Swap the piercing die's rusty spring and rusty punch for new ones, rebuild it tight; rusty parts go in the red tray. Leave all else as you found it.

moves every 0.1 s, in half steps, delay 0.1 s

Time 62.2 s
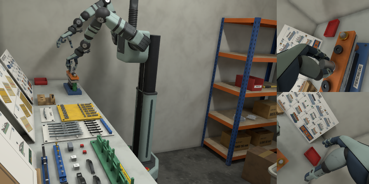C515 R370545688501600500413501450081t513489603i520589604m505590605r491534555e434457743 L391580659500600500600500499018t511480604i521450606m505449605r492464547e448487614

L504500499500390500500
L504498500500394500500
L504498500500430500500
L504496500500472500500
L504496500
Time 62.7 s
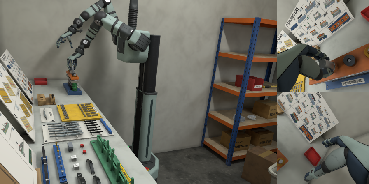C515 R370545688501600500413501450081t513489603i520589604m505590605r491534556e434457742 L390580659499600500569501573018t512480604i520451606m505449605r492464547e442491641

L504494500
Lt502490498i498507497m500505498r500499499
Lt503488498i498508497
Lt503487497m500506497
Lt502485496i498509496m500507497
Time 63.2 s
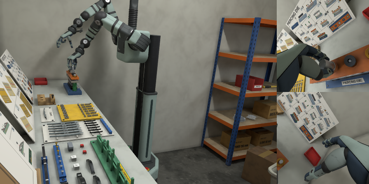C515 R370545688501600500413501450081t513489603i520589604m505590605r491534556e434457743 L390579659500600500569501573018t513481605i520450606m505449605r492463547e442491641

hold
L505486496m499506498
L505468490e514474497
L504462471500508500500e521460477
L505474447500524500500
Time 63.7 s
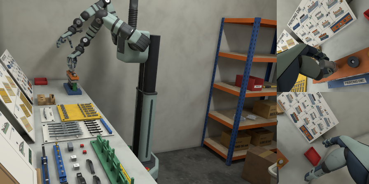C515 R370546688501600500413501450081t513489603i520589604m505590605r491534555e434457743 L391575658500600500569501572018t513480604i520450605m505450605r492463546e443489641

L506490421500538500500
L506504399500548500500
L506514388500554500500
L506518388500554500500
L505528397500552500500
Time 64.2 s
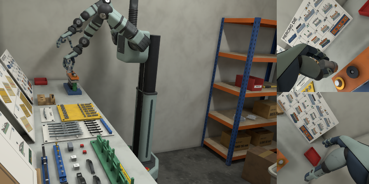C515 R370545688501600500413501450081t513489603i520589604m505590605r491534555e434457743 L391576630500600500594500535018t513480604i520450605m505450605r492463546e454482607

L505544408500554500500t500485496i499509497
L506556427499546503500e538558408
L504558449499528503500e516556442
L503564469500514500500e497554469
L500570478
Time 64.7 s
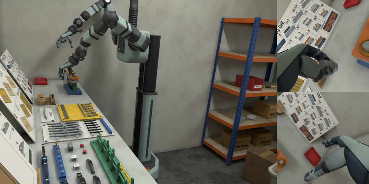C515 R370545688500600500413501450081t513489603i520589604m505590605r491534555e434457743 L392592613500600500600500502018t512480604i521451605m505449605r492463546e462495586

L501574487
L503574492
L503562497
L502544499
L503524501
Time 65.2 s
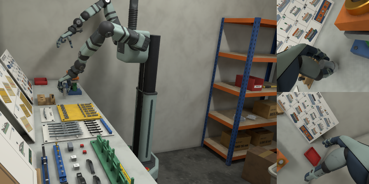C515 R370545688501600500413501450081t513489603i520589604m505590605r491534556e434457743 L392609610500600500600500502018t512480604i521451605m505449606r492463546e457508585

hold
hold
hold
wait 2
L500496500
hold
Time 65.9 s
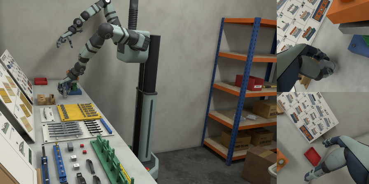C515 R370545688501600500413501450081t513489603i520589604m505590605r491534555e434457743 L392611611500600500600500502018t512480604i521451605m505449606r492463546e457509586

hold
hold
L501500502
L501504502
L501508502
L503510501
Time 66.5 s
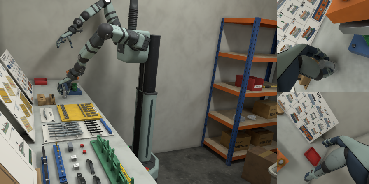C515 R370545688501600500413501450081t513489603i520589604m505590605r491534556e434457743 L391612611500600500600500502018t512480604i521451605m505449605r492463546e456510586

L503496501
hold
hold
hold
hold
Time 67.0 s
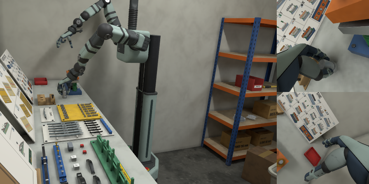C515 R370545688501600500413501450081t513489603i520589604m505590605r491534556e434457743 L391612611500600500600500502018t512480604i521451605m505449605r492463546e456509586

hold
R513518491500508500500t500501500i500496501m500499500 L503500501t502487497i498507498
R524540478500516500500t500504501i500493501m500496500 L502502499t501495499i499503499m500503499
R532560466500524500500t500507501i500490501m500492500 Lt500501500i500500499m500499500
R538572460500530500500t500510501i500490500m500490500 L504496499i500499500
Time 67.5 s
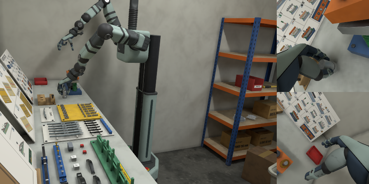C515 R373551685501600500409501458081t513492604i520583605m505587605r491534555e433457738 L391612611500600500600500502019t512481604i520450606m505449605r492463546e456510586

R541578456500532500500t500511500i500490500m500489500 L504480499i500499500m500499500
R541576456498532501500t500511500i500490500m500489500 L503462501t500501500i500499500m500499500
R539568463499528503500t500511500i500495500m500489500 L502444506t500502500i500498500m500498500
R533558470500524500500t500506500i500496500m500495500 L504432511500502500500t500506500i500493500m500493500r500501502
R524544478500518500500t500505500i500497500m500495500 L504434522498510501500t501507500i500488500m500489500r500502505
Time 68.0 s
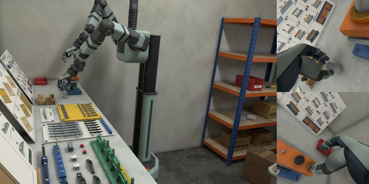C515 R384573673501600500401501486048t513509605i520569605m505570605r491534555e429465706 L392601611500600500600500501026t512484604i521446606m505445606r492464547e459501586

R517530487498514501500t500506500i500497500 L504442533498522501500t501507500i499487500m500488500r500503505
R509516495t501523496i499488499m500488498r500500498 L505454536499546498500t501503500r500502505
R503504501500502500500t500501500i500499500m500499500r501500500 L507464536499570498500r500501504e519490488
R501498502r500500501 L505468536500584500500t500498500r500500503
Ri501505500r500500501 L507468540500588500500
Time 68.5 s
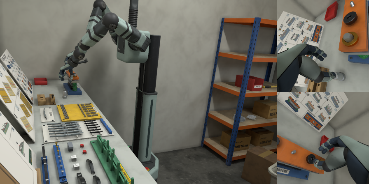C515 R386577671500600500400500493035t513517604i519564605m505565605r492534555e430468700 L393589620500600500589500454044t513490604i520433606m505433606r492467554e464495585

L507470547500588500500t500498500
L509472552500588500500r500500501
L510472554500586500500
L509472552500586500500
L509476550499586498500
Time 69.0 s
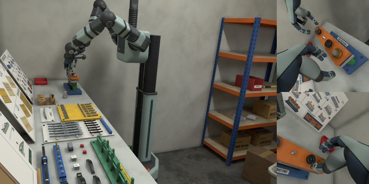C515 R386577671500600500400500493041t513513604i520566605m505567605r492534556e430468700 L395582631499600500535500406042t513488604i520433606m505433606r492467555e459493591

L509478546499586498500
L509480539500586500500
L507484536500580500500
L508488531499562498500
L507492525499542498500
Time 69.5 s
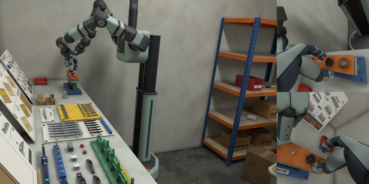C515 R385577671500600500400500493041t513513604i520566605m505567605r492534556e430468700 L396577642500600500459500409042t513488604i520433606m505433606r492467556e447494608

L507498523500520500500
L506502521
L506500515500500500500
hold
L503500501
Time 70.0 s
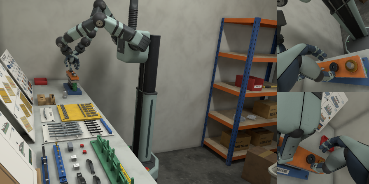C515 R386577671500600500400500493041t513513604i520566605m505567605r492534556e430468700 L397577647500600500447500415042t513488604i520433606m505433606r492467556e444494614

hold
hold
hold
R504510500 L500508500
R504522500 L498520501
R503530501 L499530503
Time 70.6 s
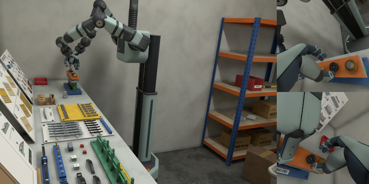C515 R386578671500600500400500493041t513513604i520566605m505567605r492534556e429469700 L397578647500600500447500415042t513488604i520433606m505433606r492467556e444495614

R500534500e470530488 L499530503
R501528502e467528498 L501524502
R503518501e473522502 L503518501
R503508501
hold
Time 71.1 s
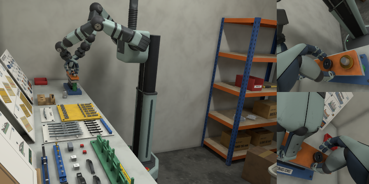C515 R386586671501600500400501493041t513513604i520566605m505567605r492534556e423475698 L396585647500600500447500415042t513488604i520433606m505433606r492467556e442500615

hold
hold
R503500501t500503500i500498500m500498500 Lt500498500i500502499m501502499
Rt500506500i500495500m500495500 Lt500495500i500505499m501506499
Rm500495500 Li500505500
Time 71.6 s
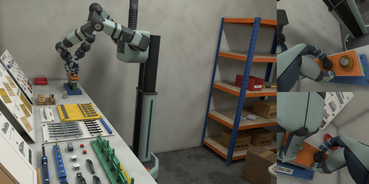C515 R386586671500600500400500493039t513514604i520565605m505566605r492534556e423475698 L397585647500600500447500415040t513487604i520435605m505434605r492467556e442500615

Rt500505500i500495500m500495500 Lt500496500i500504500m500505500
Rt500504500i500495500m500495500 Lt500496500i500504500m500504500
Rt500504500i500495500m500495500 Li500504500m500504500
Rt500504500i500495500m500495500 Lt500496500i500504500m500504500
Rt500499500i500495500m500495500 Lt500496500i500504500m500504500
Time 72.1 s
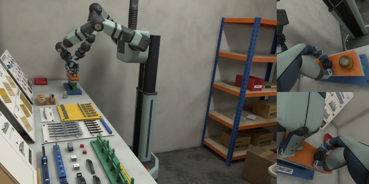C515 R386586671500600500400500493025t513520605i520557605m505557605r492534556e423475698 L397585647500600500447500415027t513481604i520441605m506442605r492467556e442500615

Ri500495500m500499500 Lt500496500i500504500m500499500
Rt500509498i499497499m500497498r500500499 Lt500501500i500500501m500501500
Rt501518495i499495498m500494497r500500497 L502500499t500493498i500503499m499504498r500500499
Rt501518495 Lt501486496i499506498m499508497r500500497
R503498501500494500500i499494498m500494498 L502500499500494500500t501486496i499507497
R500498500500464500500i499493498m499493498r500500498 L501498502501464502500i499507498m500508498
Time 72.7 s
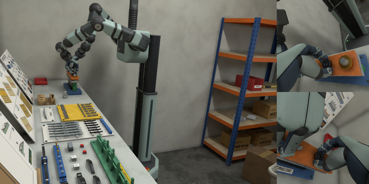C515 R386586671500600500400500492021t513522604i520555605m505556605r492534553e423475698 L397585647500600500447500415022t513478604i520444605m505443605r492466554e442500615

R500498500500432500500m499492497r500500498e468488562 L501498502501430502500r500500498e529482442
R503498501498416501500t502517495i499492498r500500498 L503498501500414500500r500500498
R503498501498414501500t502519494i499491498m500491497r500500498 L502498499500414500500t501487497r500500498
R501498502500414500500t502521493i499491497r500500498 L500498500500414500500t502485496i499508498m500509497r500500498
R500498500501408502500i498490497r500500498 L500498500500408500500t502482495i498509498m500510496r500500498
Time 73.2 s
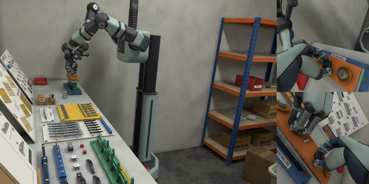C515 R386586671501600500426501433020t514522604i520555605m504555605r492534550e411474721 L397585647500600500511500401021t513477604i520444605m505443605r492466551e451494600

R502498499501402502500t500521494r500501498 L502498499501402502500t502481494i498509497m500510496r500500498e530488467
R502498499500396500500 L502498499501398502500r500499498
R502498499500392500500 L500498500502394499500
R502498499500392500500 L500498500502394499500
R502498499500396500500t499521493i499490497r500501499 L502498499501400502500e474486551
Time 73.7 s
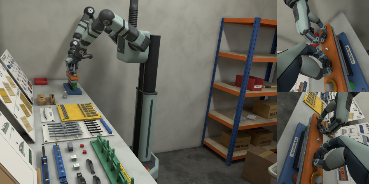C515 R386586671500600500500500400020t514522605i519555605m505555605r492535548e405481731 L397585647501600500582499442021t512477604i520445605m506444605r492466548e456490597

R502500499501402502500 L502500499501404502500r500499499
R503500497503406501500 L502500499500406500500
R503498497503406501500 L503498501500406500500
R504500499502398499500 L503498501500398500500e458516608
R504500499502400499500 L504500499500398500500
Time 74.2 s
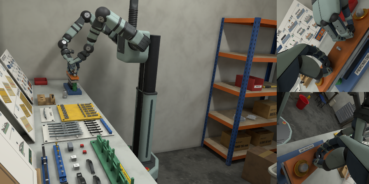C515 R386585671500600499579500439020t514523605i520555605m505555605r492536547e401489719 L397585647500600500596500528021t512477604i520445605m506444605r492465547e447486618

R503498497503434501500t498520493m500490496 L504500499500434500500
L504498500500474500500
hold
hold
Rt499515495i499492497m500492497 L504500499500502500500t503486496i499507498m499508497r500499500
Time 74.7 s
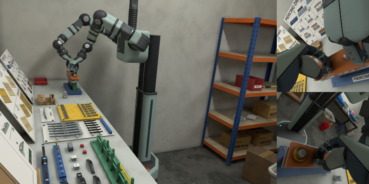C515 R386585671500600499598500483020t513523604i520556605m504555605r492536547e402494710 L397585647500600500572500570021t512477604i520445605m506443605r492465547e442490631

R505500496503504501500t499505499i500497499m500497499 L504500499500504500500t501495499i500502499m500503499r500499500
R505500496502510499500t500499500i500501500m500501500 L504498499500510500500t500501500i500499500m501500500r500501500
R504498499500522500500 L504498499500524500500m500499500r500501500
R504500499500556500500i499501500m500501500 L502500499500556500500t500501500
R504498499502590499500t500500499i500501500m500501500 L502500499500588500500i500499500m500499500
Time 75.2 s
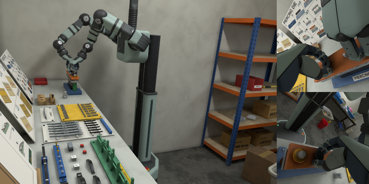C515 R386586671500600499595500469024t513521605i521557605m504557606r492536547e401492714 L397585648500600499581500558024t513479604i520443605m506442605r492465547e444488626

R504498499500600500500t500498500i500503500m500503500 L504498499501598502500t499503500i500497500m500497500
R504498499500596500500t500495500i500505500m500505500r500499502 L505496496501596502500t499504500m500496500e543496395
R504498499500596500500t500495500r500499504 L503498497501598502500t499503500m500497500e540490427
R503498501500598500500t500497500i500502500m501502500r500499504 L502496499501602502500t500502500i500499500m500499500r500501503
R501498502500602500500r500499505 L500494500501604502500i500499500r500501504
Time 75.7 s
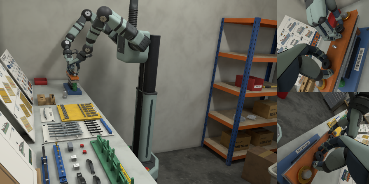C515 R386586671501600500534500406033t513516604i520562605m504562606r492535550e404482729 L397586647500600499596500473031t512483604i520440605m506438605r492465547e454485604

R501498502500604500500t500501500r500499504 L499498498500606500500i500499500r500500506
R500498500499604503500t500501500r500499504 L499500498500606500500r500501505
R502498499499604503500r500500502e524476463 L502500499500606500500i500499500r500500504
R502498499498598501500e518488457 L504498499500600500500
R500496500498588501500e517494440 L504498499500590500500
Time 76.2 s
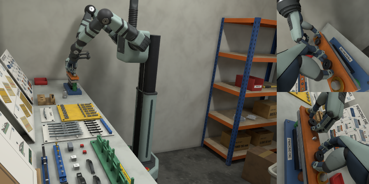C515 R386586671501600500449501414033t513516604i520562605m505562606r492534555e409476727 L397585648500600499540499409032t512483604i520439605m506438605r492466554e453490600

R500498500500584500500 L503500501500584500500r500500501
R502498499501584502500e531504402 L503500501500584500500
R503498497501588502500e526518411 L504500499499586498500
R501498497500570500500 L504498500499568498500
R502500499500536500500 L503498503500534500500
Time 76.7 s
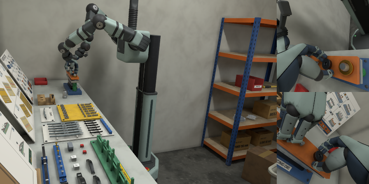C515 R386585671500600500403500478033t513517604i520562605m505562606r492534555e415476707 L397585647499600500460500408033t512483604i520438605m506438605r492466555e443498612

hold
hold
hold
L502500499
hold
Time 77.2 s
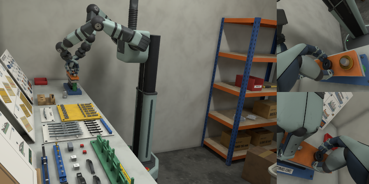C515 R386585671500600500400500493033t513517604i520562605m505562606r492534555e417477702 L397585648500600500447500415033t512483604i520438605m506438605r492466555e442499615

R502500499
R502500499
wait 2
Rt500503500i500496500m500496500 Lt501497500i500502500m500504500
Rt500505500i500495500m500494500 Lt501495500i500504500m500505500
Ri500495500m500494500 Lm500505500
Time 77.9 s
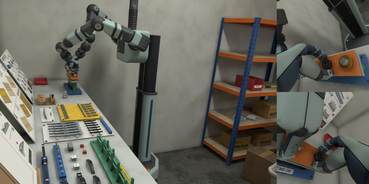C515 R386586671500600500400500493032t513517604i520561605m505561606r492534555e417477702 L397585647500600500447500415032t512483604i520439605m506439605r492466555e442500615

Rt500504500i500495500m500494500 Lt500496500i500503500m500505500
Rt500499500i500495500m500499499 Lt500501501i500503501m500501500
Ri500494500 Lt500501500i500503500
Rt500504499i499498499m500496498 Lt500499500i500499500m500502499
Rt500509498i499497498m500494498r500500499 Lt500493498i500501499m499505498r500500499
Rt500511498i499496498m500493498r500500497 Lt501489498i499504499m499507498r500500497
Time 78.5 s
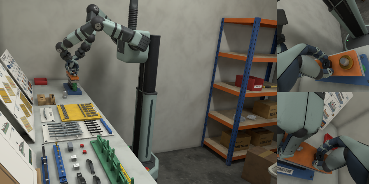C515 R386586671500600500400500493023t513520604i520555606m506556605r492534555e417477702 L397585647500600500447500415025t513480605i520442605m506443605r492466555e442500615

Lt501487497i499506499m499508498
R503498501500478500500t500509498 L503498501500478500500
R503500501500440500500r500500498e480488553 L503498501500440500500t501488497i499506499r500500498
R503500503500416500500r500500498e486480563 L503498501500416500500t501492498i500504499m500506498r500500498
R503498503501412502500t500510498r500500498e485486566 L503498501500410500500r500500498
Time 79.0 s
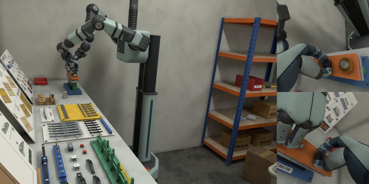C515 R386586671501600500406501465021t513521604i520554605m506556605r492534552e415474710 L397585647500600500473500404022t513478604i520443605m505444606r492466552e446496608

R503498501501414502500t499511498i499495499m499493498r500500498 L502498499500412500500r500500498
R501498502500410500500t499512497i499494499m499492498r500500498 L502498499500412500500t501491498r500500498
R501500502499404498500r500501498 L500498500500406500500t501490498m500507498r500500498
R501500502500398500500 L501498502501398502500t501488497i499506499m500508497r500499498
R501500502500392500500r500501499 L502498499501394502500
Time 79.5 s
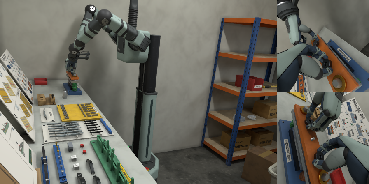C515 R386586671501600500456500410021t514521604i520554605m505555605r492534549e408477728 L397585647500600499548499412022t512478604i520444605m505444606r492466549e454490600

R501500502500392500500 L502500499502394499500i499505499e495480526
R500500500500394500500 L502500499500396500500r500499499e482490541
R500500500500398500500m500493497r500501499 L502500499500398500500e468510545
R500500500501400502500 L502500499500400500500e457516566
R499502498503402501500 L502500499500402500500
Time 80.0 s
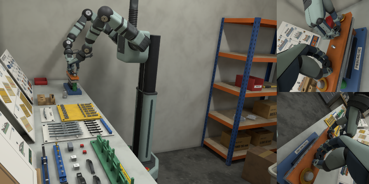C515 R386585671500600499550499413021t514521604i520554605m505555606r492535548e402485726 L397585647500600500600500490021t512478604i520444605m505444605r492464547e452486606

R501500497503398501500t497512496 L503500501500398500500
R502500499503398501500 L503500501500396500500
R501500497502430499500 L503500501500430500500
R500500496502472499500 L503500501500472500500
Lt502490498i499504499m500507498
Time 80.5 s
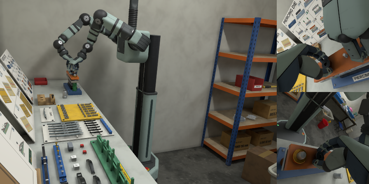C515 R386585672501600499598499480021t514521604i521554605m505555605r492536547e402494710 L397585647500600500574500568021t512478604i520444605m505444605r492464547e443490630

Lt502492498i499503499m500506498
Rt497512497
L504500499500500500500t502491498i499504499
R502498499500500500500
hold
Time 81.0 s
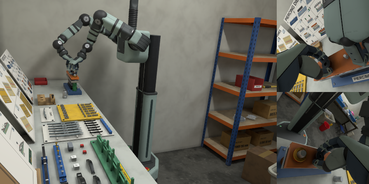C515 R386585672501600500599499483021t514521604i521554605m505555605r492536547e402494710 L397585647500600500572500570022t512478604i520443605m505444606r492464547e442490631

L503500501t501490498
hold
R502498499500500500500
hold
hold
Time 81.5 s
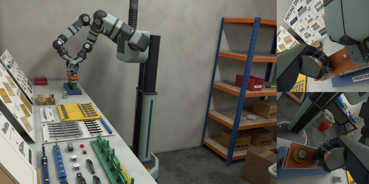C515 R386585672502600499599498483021t513521604i521554605m505556605r492536547e401494710 L397585647500600500572500570022t512478604i520443605m505444606r492464547e442490631

hold
R503500497501502502500t498509498i499497499m500494498 Lt501493498i500504499m500505498
R502500495501504504500t499503500i500499500m500498500 L502500499500504500500t500498500i500501500m500502500
R502500495501512504500t500499500i500501500m500501500 L502500499500512500500t500501500i500499500m500499500
R502500495501524502500 L502500499500524500500
R501500497500556500500i500501500m500501500 L502500499500556500500t500501500i500499500m500499500
